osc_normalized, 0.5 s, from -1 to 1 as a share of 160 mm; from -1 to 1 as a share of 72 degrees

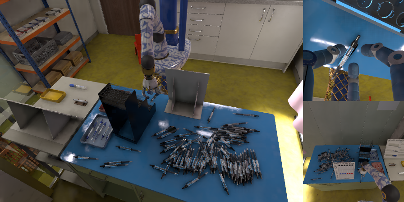R 514 135 59, 1 0 -100, -15 -99 0, 28, tips 0 -22 147, 19 11 147, -19 11 146. Base. Camera 1206 512 858, -60 -33 -73, -41 91 -7

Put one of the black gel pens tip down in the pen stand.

[-0.060, -0.019, -0.078, 0.000, 0.000, 0.003, 0.61, 0.000, 0.000, 0.000, 0.000, 0.000, 0.000, 0.000, 0.000, 0.000, 0.000, 0.000, 0.000]
